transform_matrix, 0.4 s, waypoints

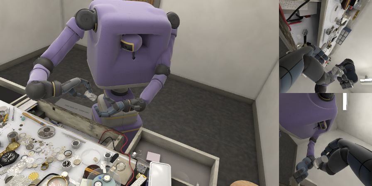R 421 -315 182, 15 75 -64, -41 64 65, 16, tips 17 23 105, 26 55 107, 7 55 107. L 431 -250 120, -16 -76 63, -13 65 75, 46, tips 17 -10 106, 26 -71 107, 7 -71 107. Camera 1175 -460 720, -73 39 -56, 38 91 14
right matrix: -0.900 -0.410 0.147 0.421 -0.166 0.636 0.754 -0.315 -0.403 0.654 -0.640 0.182; gripper: 0.016; thumb: 0.017 0.023 0.105; index: 0.026 0.055 0.107; middle: 0.007 0.055 0.107
left matrix: 0.977 -0.134 -0.165 0.431 -0.040 0.647 -0.762 -0.250 0.208 0.751 0.627 0.120; gripper: 0.046; thumb: 0.017 -0.010 0.106; index: 0.026 -0.071 0.107; middle: 0.007 -0.071 0.107

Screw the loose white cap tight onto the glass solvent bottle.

right gripper: 0.002; thumb: 0.019 0.046 0.096; index: 0.026 0.038 0.099; middle: 0.007 0.046 0.103
left matrix: 0.977 -0.134 -0.165 0.431 -0.040 0.646 -0.762 -0.249 0.209 0.751 0.626 0.120; gripper: 0.045
